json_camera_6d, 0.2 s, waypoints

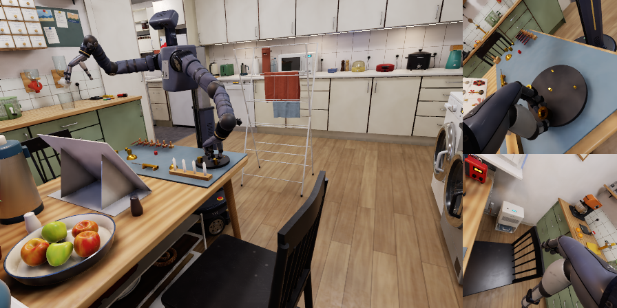R -866 -428 1539, 7 93 36, -84 25 -48, 96, tips 15 -12 123, 21 106 124, 4 106 125, -13 107 122, -28 104 102. L -76 25 1274, 7 94 35, 80 16 -58, 20, tips 15 -27 124, 25 -65 127, 6 -60 125, -10 -43 56, -22 -42 51. Base. Camera 1270, -7 -93 -35
{"right": {"position": [-0.866, -0.428, 1.539], "rotation": [0.531, 0.267, -0.804, -0.844, 0.248, -0.475], "gripper": 0.096, "thumb": [0.015, -0.012, 0.123], "index": [0.021, 0.106, 0.124], "middle": [0.004, 0.106, 0.125], "ring": [-0.013, 0.107, 0.122], "little": [-0.028, 0.104, 0.102]}, "left": {"position": [-0.076, 0.025, 1.274], "rotation": [0.602, -0.316, 0.734, 0.796, 0.160, -0.584], "gripper": 0.020, "thumb": [0.015, -0.027, 0.124], "index": [0.025, -0.065, 0.127], "middle": [0.006, -0.060, 0.125], "ring": [-0.010, -0.043, 0.056], "little": [-0.022, -0.042, 0.051]}, "base": [0.000, 0.000, 0.000]}

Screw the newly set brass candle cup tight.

{"right": {"position": [-0.865, -0.429, 1.540], "rotation": [0.531, 0.266, -0.805, -0.844, 0.246, -0.476], "gripper": 0.096, "thumb": [0.015, -0.012, 0.123], "index": [0.021, 0.106, 0.124], "middle": [0.004, 0.106, 0.125], "ring": [-0.013, 0.107, 0.122], "little": [-0.028, 0.104, 0.102]}, "left": {"position": [-0.086, -0.002, 1.273], "rotation": [0.584, -0.328, 0.743, 0.809, 0.153, -0.568], "gripper": 0.021, "thumb": [0.015, -0.026, 0.124], "index": [0.025, -0.066, 0.127], "middle": [0.006, -0.060, 0.125], "ring": [-0.010, -0.042, 0.056], "little": [-0.021, -0.041, 0.051]}, "base": [0.000, 0.000, 0.001]}
